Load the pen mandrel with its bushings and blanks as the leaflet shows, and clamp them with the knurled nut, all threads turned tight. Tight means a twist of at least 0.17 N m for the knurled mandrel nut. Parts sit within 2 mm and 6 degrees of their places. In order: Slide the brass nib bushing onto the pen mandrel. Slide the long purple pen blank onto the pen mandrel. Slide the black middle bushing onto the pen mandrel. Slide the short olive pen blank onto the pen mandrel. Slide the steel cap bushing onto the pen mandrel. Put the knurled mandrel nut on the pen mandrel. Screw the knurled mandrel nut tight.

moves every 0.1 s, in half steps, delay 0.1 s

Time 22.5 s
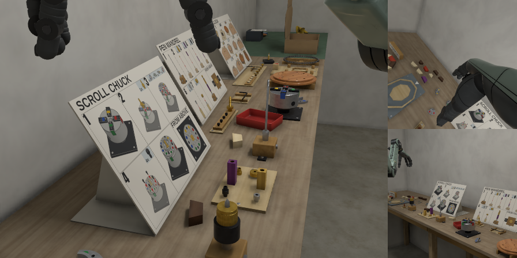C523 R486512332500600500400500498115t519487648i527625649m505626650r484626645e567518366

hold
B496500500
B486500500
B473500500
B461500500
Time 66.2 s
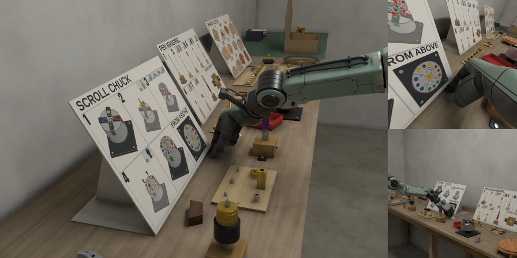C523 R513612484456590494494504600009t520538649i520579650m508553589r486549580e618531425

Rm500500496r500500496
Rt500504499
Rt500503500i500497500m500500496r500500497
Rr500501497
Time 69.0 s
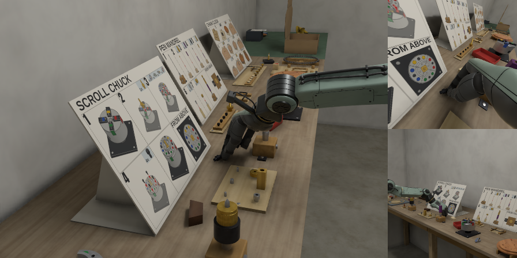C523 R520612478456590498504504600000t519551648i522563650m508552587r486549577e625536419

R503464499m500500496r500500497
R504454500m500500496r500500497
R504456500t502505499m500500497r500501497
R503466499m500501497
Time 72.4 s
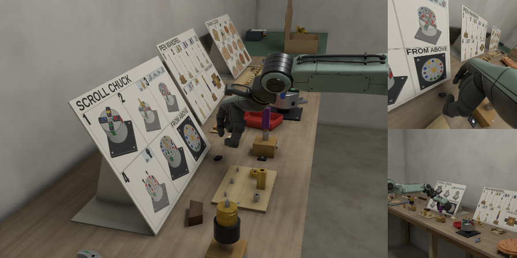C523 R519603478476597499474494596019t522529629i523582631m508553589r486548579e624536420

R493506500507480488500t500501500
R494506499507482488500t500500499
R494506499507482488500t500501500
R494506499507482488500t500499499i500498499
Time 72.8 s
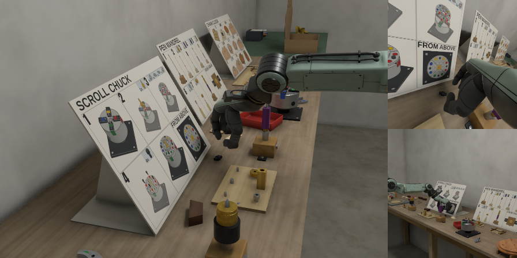C523 R517604478485599501459493591013t522533629i523578630m508553589r486548579e622534421

R494506499506482490500t501503499i501496499m500500498r500500498
R493506500506482490500t500502500i500500501m499500500r500500501
R495506501506484490500t500502500i500499500r501500500
R496504500505486489500i499502501m500500501r500500501
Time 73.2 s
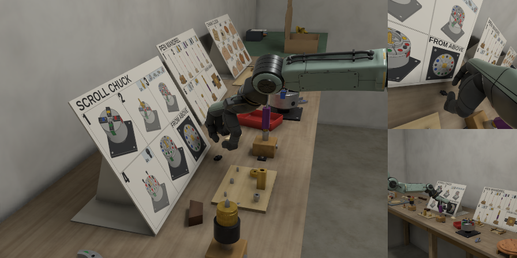C523 R516606478493600505446492584010t523535628i524576630m508553589r486548579e619533422

R495504497505486491500
R494504499504486493500
R498504499504488493500
R497502501503492495500
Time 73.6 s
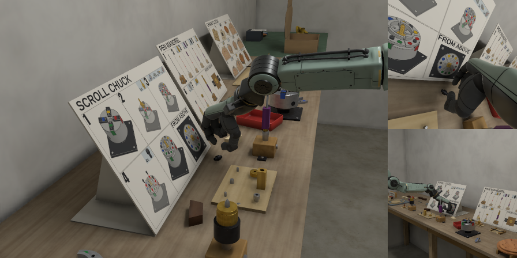C523 R515607478499600508437493577010t522535628i523577631m508553589r486548579e617531423

R498504499503494495500
R498502499502494497500
hold
hold
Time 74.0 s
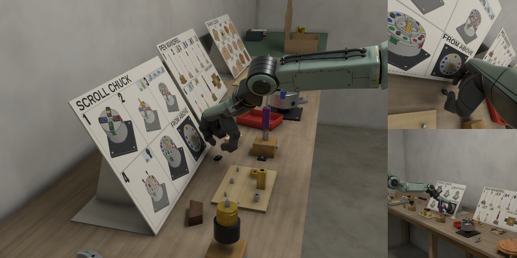C523 R515608478502599510433494574010t522535628i523577631m508553589r486548579e616530423

R500512500495504504500
R500526500491506511500
R499532502492504509500
R500532500494504506500
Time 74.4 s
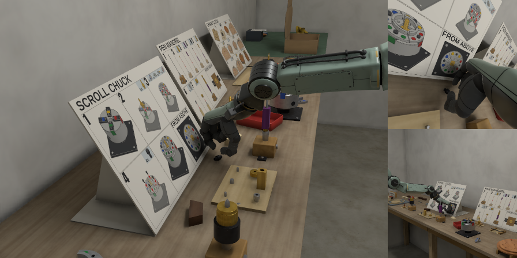C523 R515612477498600506435494576010t522535628i523577631m508553589r486548579e616530424

R500526500498502503500
R502520501
R500510500
R500502500
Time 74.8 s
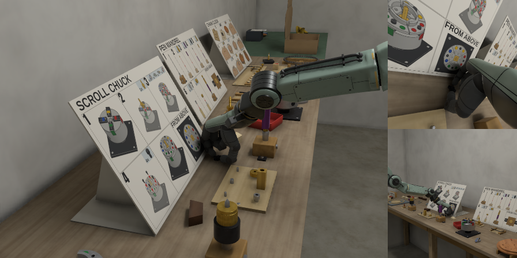C523 R515617478496600505436494577010t522535628i523577631m508553589r486548579e614529425

hold
hold
R500502500
R500504500
hold
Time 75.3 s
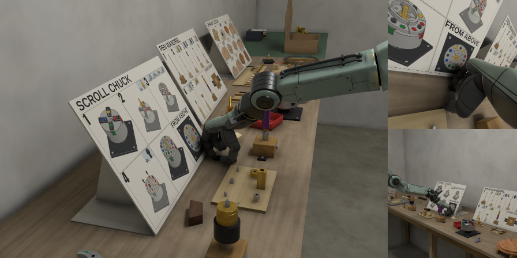C523 R515617478496600505436494577010t522535628i523577631m508553589r486548579e614528425

hold
Rt500500501
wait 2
R500504500
Rt500499500
hold
R500504500
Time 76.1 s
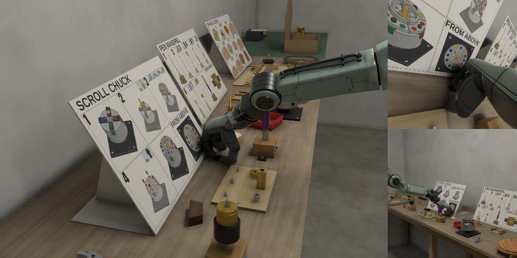C523 R515617478496600505436494577010t522535628i523577631m508553589r486548579e613528425

Rt500499501
hold
Ri500501499
hold
Rt500501501i500498500
Rt500504500i500496500
hold
Rt500504500i500495500
Ri500495500
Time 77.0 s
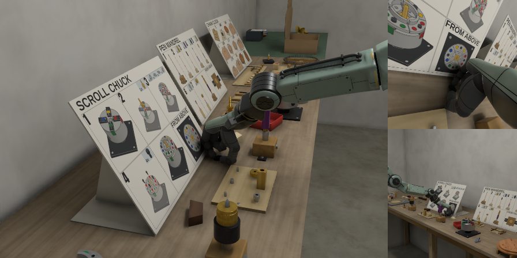C523 R515617477496600505436494577007t522538628i524575630m508553589r486548579e613528425

hold
Ri500495500
Rt500497500i500499500
Rt500500499i500498499m500500499r500500499
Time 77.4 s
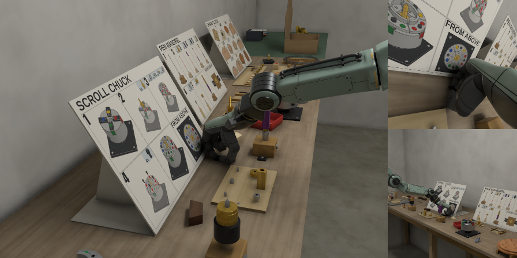C523 R515617478496600505436494577003t522540628i524570631m508553589r486548579e613528425

Rt501502499i501497498m500500496r500500496
hold
Rt501504499i501497499m500500496r500500496
Ri500497499m500500496r500500497
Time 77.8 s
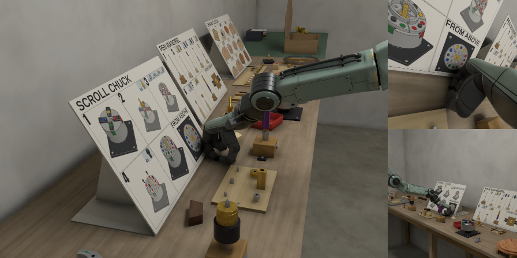C523 R515618478496600505436494577002t522539627i525569630m508553586r486548576e613528425

Rm500500496r500500497
Rm500500496r500501497
Rm500500496r500501497
R500494500t500504499i500496499r500501497
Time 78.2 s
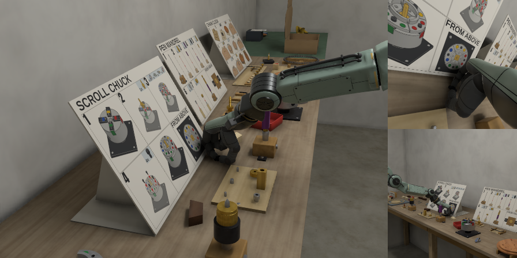C523 R515618478496600505436494577002t522540627i525569630m508553581r486549572e613528425

R500486500m500500497r500501497
R500482500
R500482500t501504499i501496498m500501497r500501498
R500482500
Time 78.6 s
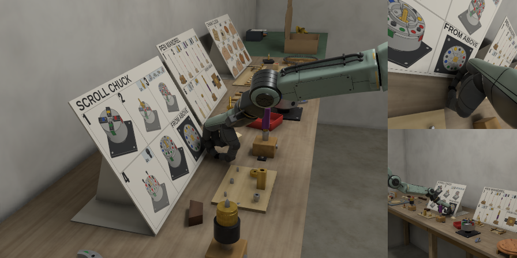C523 R515615478496600505436494577001t522540628i524568631m508553577r486550569e615529425

R500482500
hold
R500496500
hold
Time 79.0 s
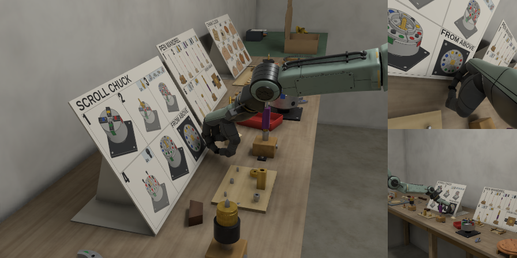C523 R515612478496600505436494577002t522540628i525568630m508554575r486551568e616530424

hold
R500478500
R500452500
R502436501499500502500
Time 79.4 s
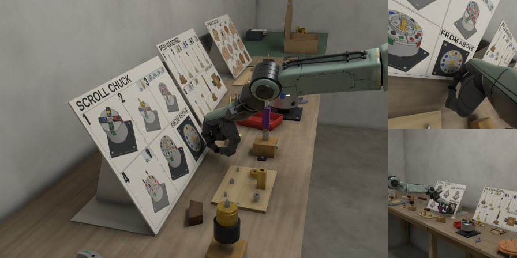C523 R515610478496600505436494577002t522540628i525568630m508554575r486551568e617531424

R506432501497502505500
R511426505492504514500
R519426507486506522500
R524428507485506528500
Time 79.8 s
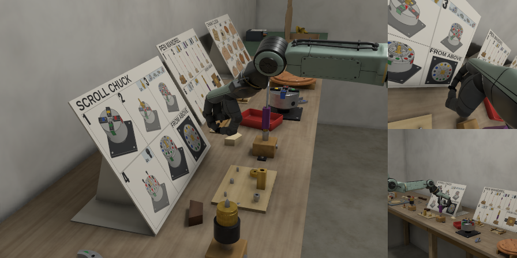C523 R516595478491600502438492578002t522540628i525568630m508554575r486551568e623535423

R525432508484506530500
R524434507484508530500
R523436509483508532500
R523438509483508532500
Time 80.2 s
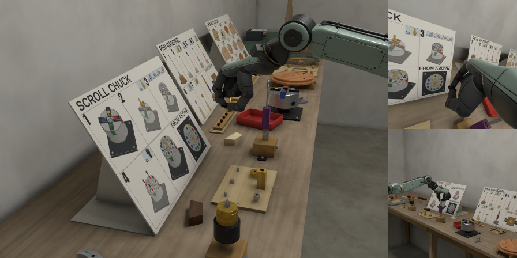C523 R520579479469595492444488582002t522540628i525568630m508554575r486551568e634540422

R524438507483508532500
R525440508483506532500
R525442508484506530500
R525448508484508530500
